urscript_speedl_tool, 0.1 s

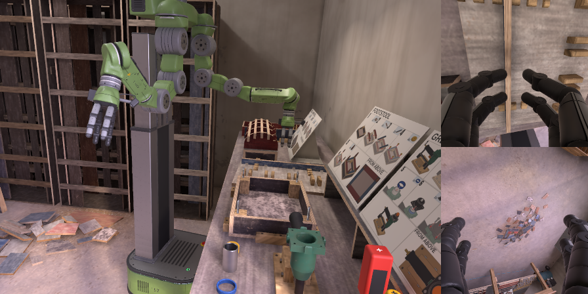R -341 235 874, -10 91 -41, 25 -37 -89, 126, tips 18 -74 147, 18 74 147, -18 74 147, -18 -74 147. L 366 426 1604, -3 99 -16, -19 -17 -97, 20, tips 19 18 147, 18 -18 146, -18 -18 146, -18 18 147. Base. Camera 571, 1 27 96, 100 -4 0

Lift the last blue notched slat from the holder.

speedl(in_tool([0.001, -0.002, -0.004, 0.00, 0.00, 0.00]), a=5) # right
rq_move(0) # right
set_thumb([0.000, 0.000, 0.000]) # right
set_index([0.000, 0.000, 0.000]) # right
set_middle([0.000, 0.000, 0.000]) # right
set_ring([0.000, 0.000, 0.000]) # right
speedl(in_tool([0.002, -0.023, 0.118, 0.00, 0.00, 0.00]), a=5) # left
rq_move(217) # left
set_thumb([0.000, 0.000, 0.000]) # left
set_index([0.000, 0.000, 0.000]) # left
set_middle([0.000, 0.000, 0.000]) # left
set_ring([0.000, 0.000, 0.000]) # left
set_base([0.000, 0.000, 0.00])
